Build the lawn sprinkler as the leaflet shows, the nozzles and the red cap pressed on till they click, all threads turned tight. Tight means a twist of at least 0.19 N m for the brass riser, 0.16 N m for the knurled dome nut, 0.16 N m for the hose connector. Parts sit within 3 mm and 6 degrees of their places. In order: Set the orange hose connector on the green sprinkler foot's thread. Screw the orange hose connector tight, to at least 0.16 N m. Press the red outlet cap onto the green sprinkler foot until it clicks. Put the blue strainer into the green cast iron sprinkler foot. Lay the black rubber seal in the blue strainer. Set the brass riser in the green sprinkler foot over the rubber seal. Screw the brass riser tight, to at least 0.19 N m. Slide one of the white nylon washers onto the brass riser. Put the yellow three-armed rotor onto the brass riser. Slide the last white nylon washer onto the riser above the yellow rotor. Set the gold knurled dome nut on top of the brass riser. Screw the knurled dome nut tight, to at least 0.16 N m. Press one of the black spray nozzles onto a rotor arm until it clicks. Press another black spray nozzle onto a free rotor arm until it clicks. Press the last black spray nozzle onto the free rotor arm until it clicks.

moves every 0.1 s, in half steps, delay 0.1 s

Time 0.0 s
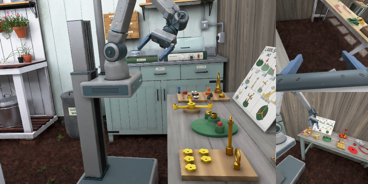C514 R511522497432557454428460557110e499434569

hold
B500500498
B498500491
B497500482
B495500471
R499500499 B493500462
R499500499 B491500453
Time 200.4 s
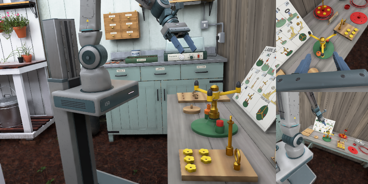C514 R550520474538577448419500442060e456427520

R502502499500500500500
hold
hold
hold
hold
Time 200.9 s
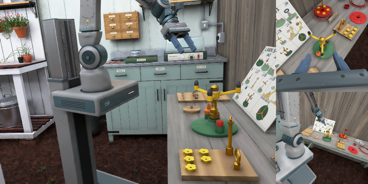C514 R550520474537577448419500442060e456427520

hold
hold
hold
hold
hold
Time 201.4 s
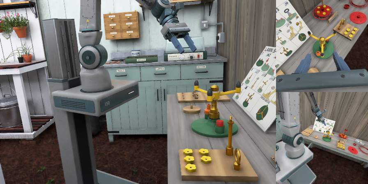C514 R550520474538577448419500442060e456427520

hold
hold
hold
hold
hold
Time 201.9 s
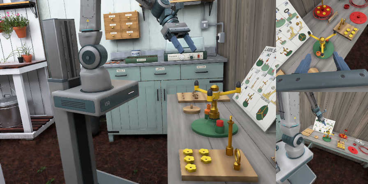C514 R550520474538577448419500442060e456427520

done
